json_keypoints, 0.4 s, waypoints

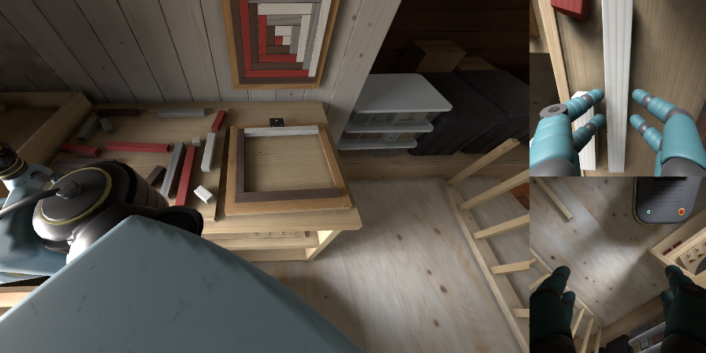R 309 -350 210, 0 0 -100, 0 100 0, 112, tips 19 -66 131, 19 66 131, -19 66 131, -19 -66 131. L -56 703 44, 0 0 -100, 76 65 0, 34, tips 18 25 132, 19 -24 131, -19 -24 131, -19 24 131. Base. Head 38 55. Camera 107 45 550, 45 35 -82, 61 -79 0
{"right": {"points": [308.4, -350.1, 330.1, 308.6, -415.8, 210.0, 308.5, -284.1, 210.1], "thumb": [18.6, -65.9, 131.1], "index": [18.6, 65.8, 131.2], "middle": [-18.6, 65.7, 131.2], "ring": [-18.6, -65.7, 131.2]}, "left": {"points": [-56.5, 702.8, 164.4, -35.9, 720.0, 44.4, -76.7, 685.4, 44.4], "thumb": [18.5, 25.2, 131.5], "index": [18.6, -24.5, 130.7], "middle": [-18.6, -24.2, 131.1], "ring": [-18.6, 24.4, 131.0]}, "base": [0.0, 0.0, 0.000], "head": [0.662, 0.961]}

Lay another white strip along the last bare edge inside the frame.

{"right": {"points": [308.4, -350.2, 330.1, 308.6, -416.0, 210.1, 308.5, -284.3, 210.1], "thumb": [18.6, -65.8, 131.2], "index": [18.6, 65.7, 131.2]}, "left": {"points": [-54.8, 703.7, 155.2, -36.8, 719.0, 35.2, -72.6, 688.6, 35.2], "thumb": [18.5, 19.2, 130.6], "index": [18.6, -20.7, 130.7], "middle": [-18.6, -19.4, 131.1], "ring": [-18.6, 19.6, 131.0]}, "base": [-0.1, 0.1, 0.000], "head": [0.660, 0.960]}
